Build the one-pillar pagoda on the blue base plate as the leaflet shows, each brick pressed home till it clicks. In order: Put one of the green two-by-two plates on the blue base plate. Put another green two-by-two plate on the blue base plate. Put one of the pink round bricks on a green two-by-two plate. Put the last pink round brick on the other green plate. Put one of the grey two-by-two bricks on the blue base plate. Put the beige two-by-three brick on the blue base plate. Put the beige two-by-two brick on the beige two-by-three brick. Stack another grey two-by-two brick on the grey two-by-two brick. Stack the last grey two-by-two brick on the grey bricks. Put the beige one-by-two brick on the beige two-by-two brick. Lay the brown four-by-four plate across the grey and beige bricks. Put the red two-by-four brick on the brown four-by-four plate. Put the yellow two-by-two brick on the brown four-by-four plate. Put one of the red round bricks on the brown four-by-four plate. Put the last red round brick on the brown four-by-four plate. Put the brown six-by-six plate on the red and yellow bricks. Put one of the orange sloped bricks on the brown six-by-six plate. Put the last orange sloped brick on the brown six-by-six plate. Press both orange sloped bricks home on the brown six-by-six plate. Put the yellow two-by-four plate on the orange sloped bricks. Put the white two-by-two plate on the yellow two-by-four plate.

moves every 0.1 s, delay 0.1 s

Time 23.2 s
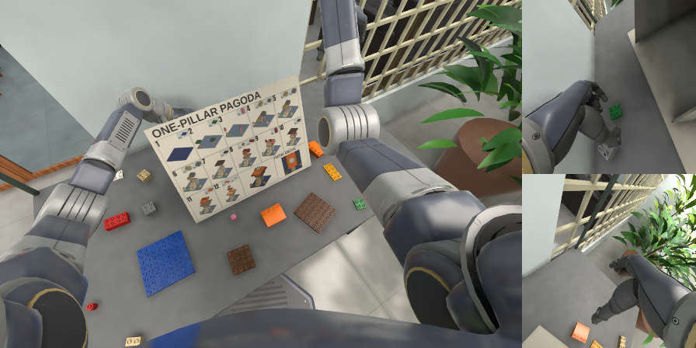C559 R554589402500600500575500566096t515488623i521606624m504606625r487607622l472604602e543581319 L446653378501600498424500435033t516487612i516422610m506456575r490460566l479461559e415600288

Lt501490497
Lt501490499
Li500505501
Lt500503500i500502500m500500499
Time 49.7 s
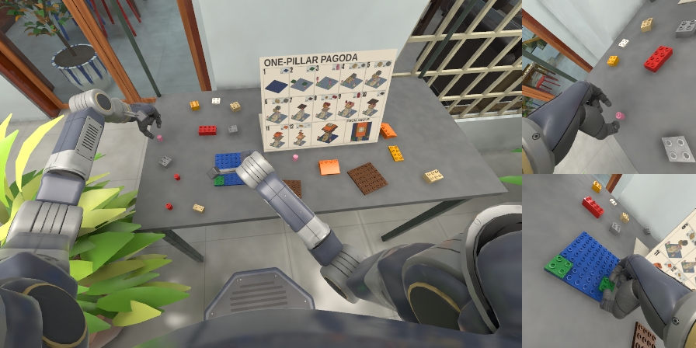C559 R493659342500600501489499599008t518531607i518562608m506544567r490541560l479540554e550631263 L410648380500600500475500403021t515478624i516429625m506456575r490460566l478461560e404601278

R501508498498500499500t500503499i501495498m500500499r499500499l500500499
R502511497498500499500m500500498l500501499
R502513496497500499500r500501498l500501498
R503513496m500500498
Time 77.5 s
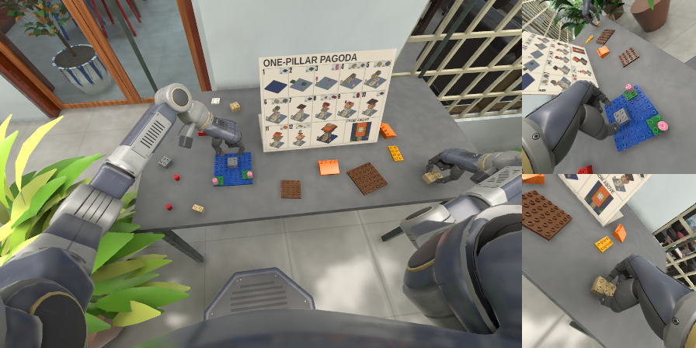C559 R644656339500600500466500594015t515525624i516565625m506544570r490540562l479540556e591614279 L478644352500600500400500493023t515480624i515427626m506457574r490460565l478461559e417604286

hold
R499498499m500500497r500501497l500500498 L499498499
R499493499 L499494499
R497486501m500500497l500501498 L498487500
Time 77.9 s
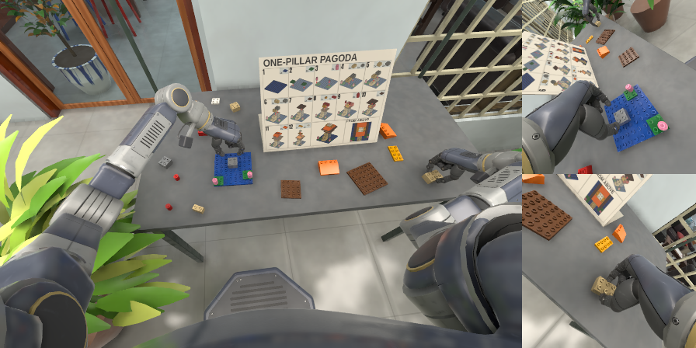C559 R644656339500600500466500594014t515525624i515566625m506544566r490540559l479540553e591614279 L478644352500600500400500493023t515480624i515427626m506457574r490460566l478461559e417604286

R488477509500497500500m500501498r499501499 L491478503500499500500
R475471519500493500500 L483470506500497500500e490485507
R460468529500490500500 L473462511500496500500e486479508
R449469534500488500500m500501499r500501499l500501499 L468457513500495500500
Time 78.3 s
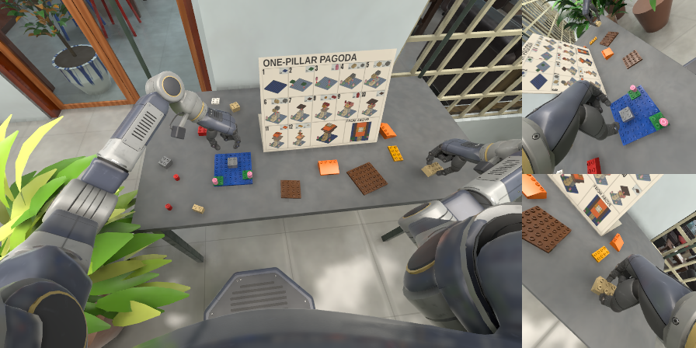C559 R639647344500600500461500592015t515526624i515566625m506544563r490542557l479541551e590613282 L475635354500600500400500491023t515480624i515427626m506457574r490460566l478461559e415600288

R444474534500487500500 L471457512500495500500
R442479530500487500500 L479461508500497500500
R441484526500487501500 L488470503
R440487523500487501500 L496479500
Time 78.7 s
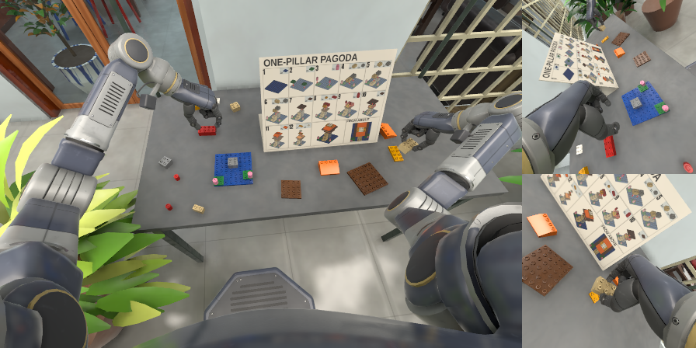C559 R616636358501600500445501583015t515526624i515566625m506545563r490542556l478542551e584613289 L463617359500600500401500484023t515480624i515427626m506457574r490460566l478461559e410591292

R438489520500487501500 L500489499
R437490517501487500500 L500496499
R437492513501487500500 L499499499500499500500
R437493509500488501500
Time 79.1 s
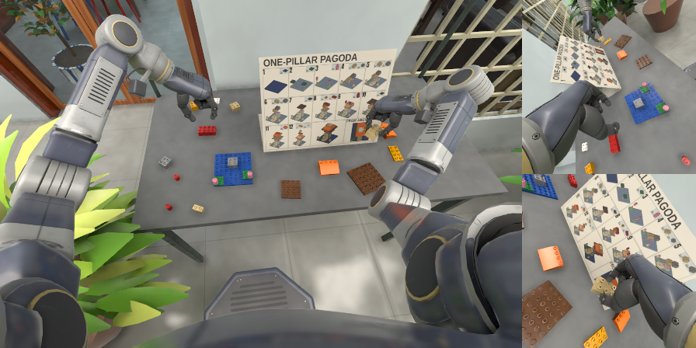C559 R589631368501600500429500571015t515526624i515566625m506545563r490542556l478542551e575613293 L462611360500600500401500484023t515480624i515427626m506457574r490460566l478461559e410588293

R437495505500488501500 L500500499500500500500
R437497502500487500500
R437498498500487500500
R437499495500487501500
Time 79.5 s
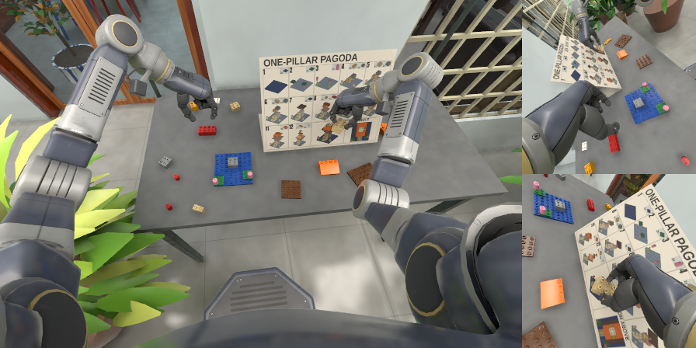C559 R558629371501600500416501554015t515526624i515566625m506545563r490542556l478542551e564615295 L462612360499600500401499484023t515480624i515427626m506457574r490460566l478461559e410588293

R438501491500487501500
R439503488501487500500 L500499498
R440504485501487500500
R441505481500487501500
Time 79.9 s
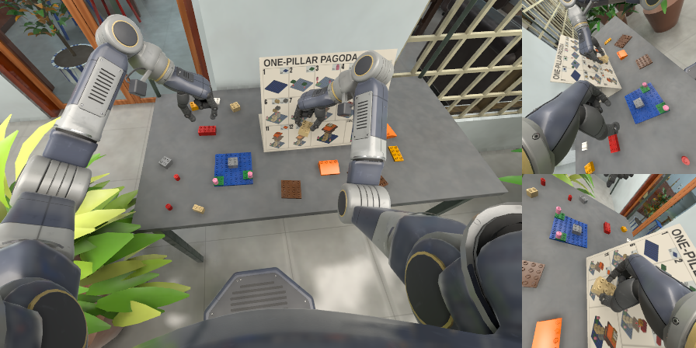C559 R534630368501600500408500538015t515526624i515566625m506545563r490542556l478542551e558616295 L463611359499600500401499484023t515480624i515427626m506457574r490460566l478461559e410588293

R443507477500487501500
R444509475500487500500
R446512472500487500500
R448517469500487501500
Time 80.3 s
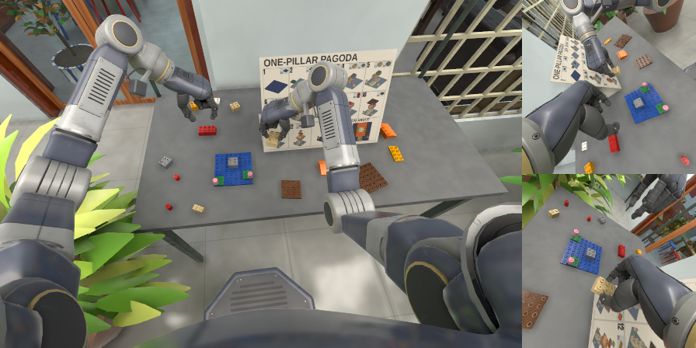C559 R509633359501600500402500519015t515526624i515566625m506545563r490542556l478542551e551618292 L463611359500600500401499484023t515480624i515427626m506457574r490460566l478461559e410588293

R450524466500487501500
R453529465500488500500
R463529469500490500500
R474525476500492501500
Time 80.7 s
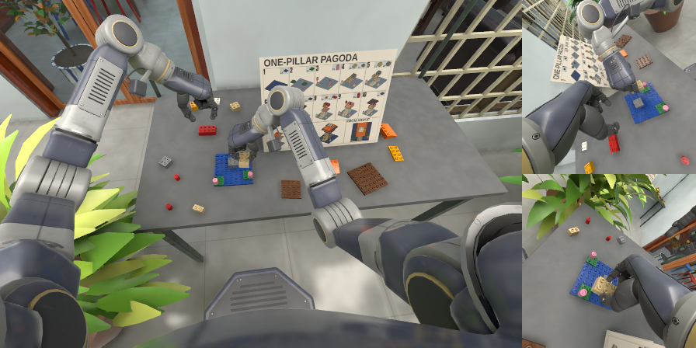C559 R487643345501600500400501500015t515526624i515566625m506545563r490542556l478542551e545622286 L463611359500600500401500484023t515480624i515427626m506457574r490460566l478461559e410588293

R487518486
R496511495
hold
R501500499
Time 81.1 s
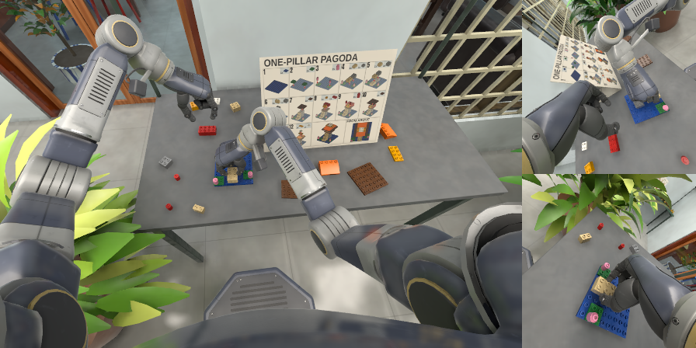C559 R479652338500600500400500493015t515526624i515566625m506545563r490542556l478542551e544624282 L463611360500600500401500484023t515480624i515427626m506457574r490460566l478461559e410588293

hold
hold
R501499500
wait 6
R502500499
hold
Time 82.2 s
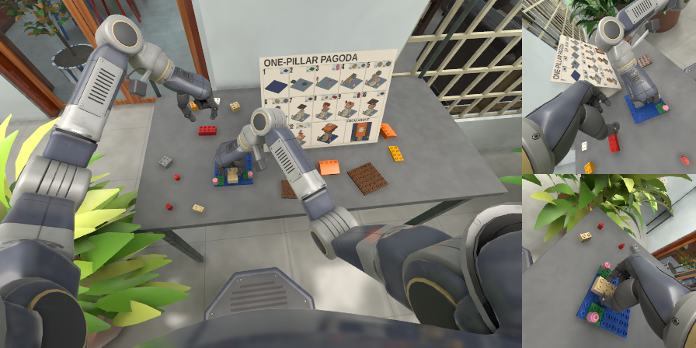C559 R479652338500600500400500493015t515526624i515566625m506545563r490542556l478542551e544624282 L463611359500600500401500484023t515480624i515427626m506457574r490460566l478461559e410588293

hold
hold
R501501499
R501503499500499499500
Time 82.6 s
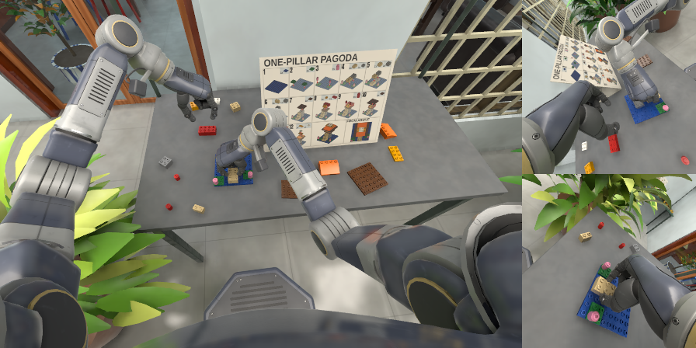C559 R480652338500600500400500493015t515526624i515566625m506545563r490542556l478542551e544624282 L463611359500600500401500484023t515480624i515427626m506457574r490460566l478461559e410588293

R501503499
R501502499
hold
R502501499
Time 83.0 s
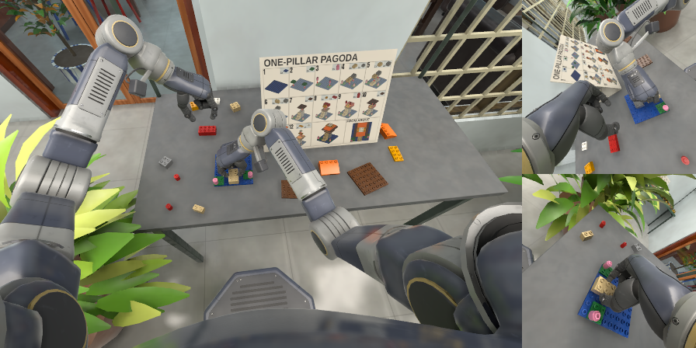C559 R480654338501600500400501492015t515526624i515566625m506545563r490542556l478542551e544624282 L463611360500600500401500484023t515480624i515427626m506457574r490460566l478461559e410588293

R501501500
R500501501
R499501500
R498501498
R500501497
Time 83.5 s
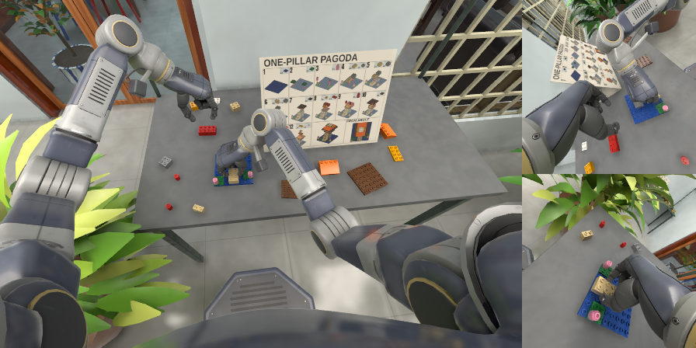C559 R480654339501600500400501492015t515525624i515566625m506545563r490542556l478542551e544624282 L463611360500600500401500484023t515480624i515427626m506457574r490460566l478461559e410588293

R502501497
R503500498
R503501500
R501501501
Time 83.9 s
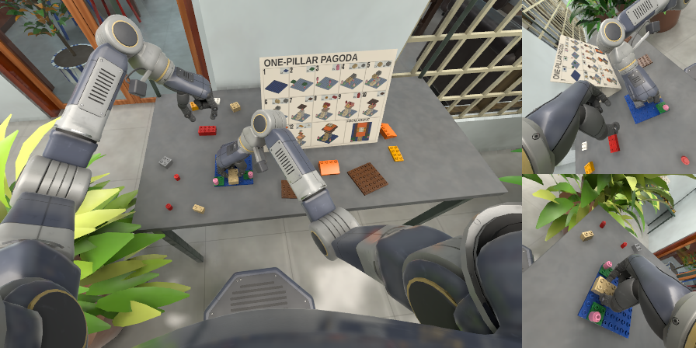C559 R480654338501600500400501492015t515526624i515566625m506545563r490542556l478542551e545624282 L463611360500600500401500484023t515480624i515427626m506457574r490460566l478461559e411588293

R500501501
R500504500
R501507498
R502510497
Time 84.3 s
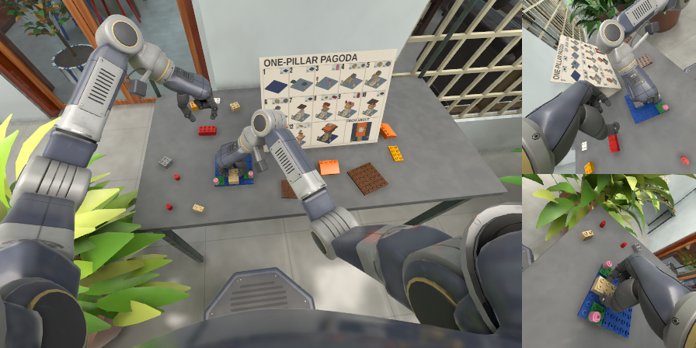C559 R480654338500600500400500492015t515526624i515566625m506545563r490542556l478542551e544624282 L463611360500600500401500484023t515480624i515427626m506457574r490460566l478461559e410588293

R502513497499500500500
R502512498
R502511497
R502509498
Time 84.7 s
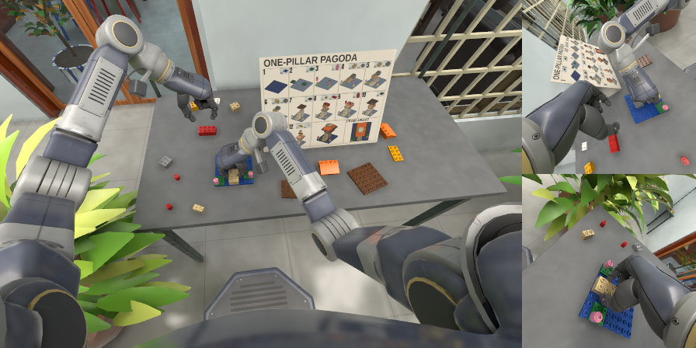C559 R480655339499600500400499492015t514526624i515566625m506545563r490542556l478542551e545624282 L462611360500600500401500484023t515480624i515427626m506457574r490460566l478461559e410588294

R501506498
R500503499
R500501499
hold
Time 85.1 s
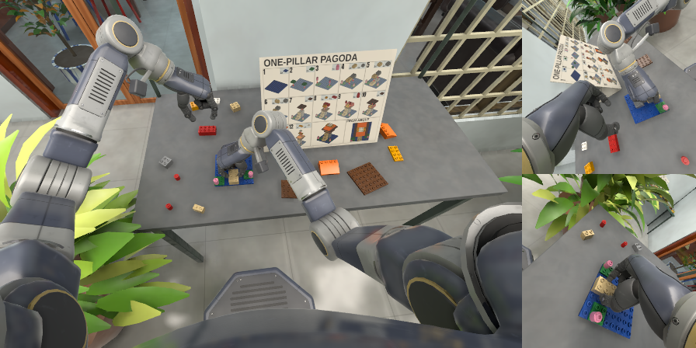C559 R480655338500600500400500492015t515526624i515566625m506545563r490542556l478542551e544624282 L463612360500600500401500484023t515480624i515427626m506457574r490460566l478461559e410588293

hold
R500501499t502519495i503481494r500501500
R500500499t501507499i501493499r500501500
Rt500499500i500501500r500499500
R500499499t500498500i500502500r500499500
R501494499t500497500i500503500
R500487497t500497500i500504500
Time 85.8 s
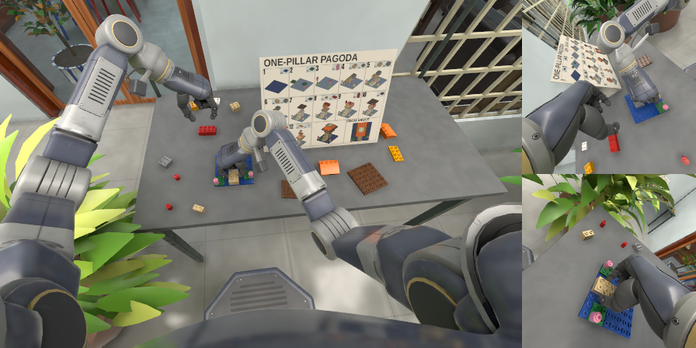C559 R480655338500600499400500492019t514523624i515568625m506545563r490542556l478542551e544624282 L463611360500600500401500484023t515480624i515427626m506457574r490460566l478461559e410588293

R499477489i500504500m500499505r500499504l501498502
R498471478m500498507l501498505
R496469467i500502500m500498507r500499507l500499504
R495469459m500500506l500499503
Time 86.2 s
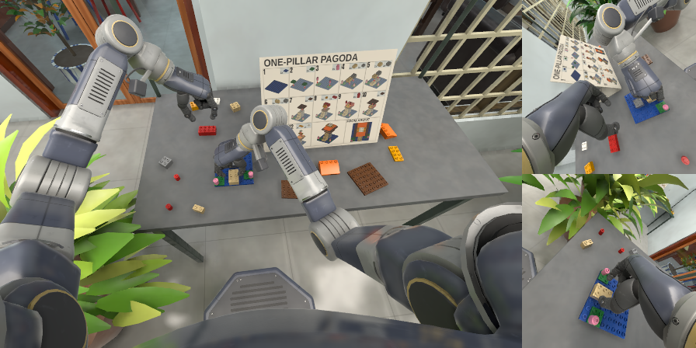C559 R479646333500600500400500492023t514520624i515572625m506544567r490541559l479540553e544624281 L463611359500600500401500484023t515480624i515427626m506457574r490460566l478461559e410588293

R494471455m500500505r500499504l500500503
R495473456m500500502r500500502l500500503
R496474464t501500500m500500502r500500502l500500503
R497476473
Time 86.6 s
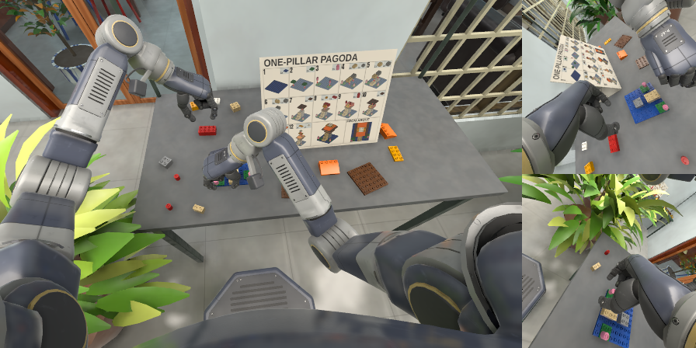C559 R477632313500600500400500492023t514520624i515573625m506543573r490540565l478539558e544627275 L463611360500600500401500484023t515480624i515427626m506457574r490460566l478461559e410588293

R498485485
hold
hold
hold
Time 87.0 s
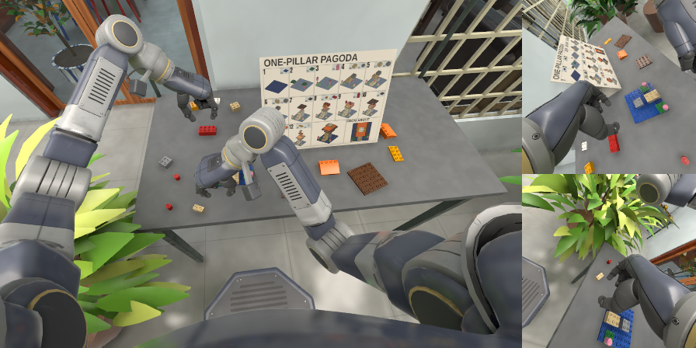C559 R476626308500600500400500492023t515520624i515573625m506543574r490540566l478539559e543626276 L463611360500600500401500484023t515480624i515427626m506457574r490460566l478461559e411588293

hold
R501499499
B506497503
B516492509
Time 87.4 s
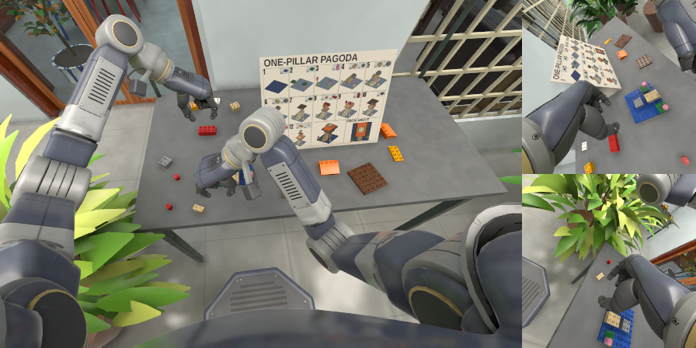C559 R476626308500600499400500492023t515520624i515573625m506543574r490540566l478539559e543626276 L463611360500600500401500484023t515480624i515427626m506457574r490460566l478461559e410588293

B527486516
B536481521
B544478525
B550476528
